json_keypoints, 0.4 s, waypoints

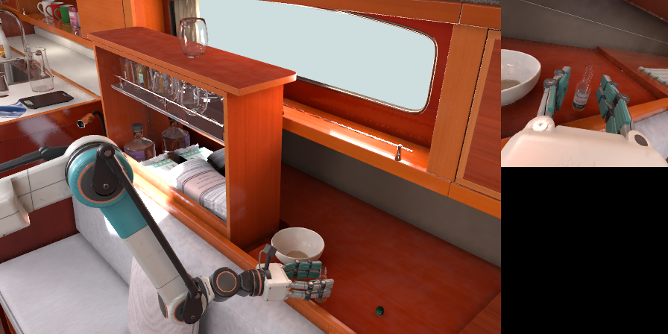R 471 -778 71, 36 -92 -17, -93 -36 0, 60. Camera -475 -679 867, 89 7 -46, 8 -100 0
{"arm": {"points": [428.2, -667.8, 91.6, 508.2, -763.5, 70.8, 434.1, -792.4, 70.8]}}

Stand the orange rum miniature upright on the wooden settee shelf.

{"arm": {"points": [418.6, -643.9, 100.9, 500.0, -739.0, 80.2, 423.1, -769.1, 80.2]}}
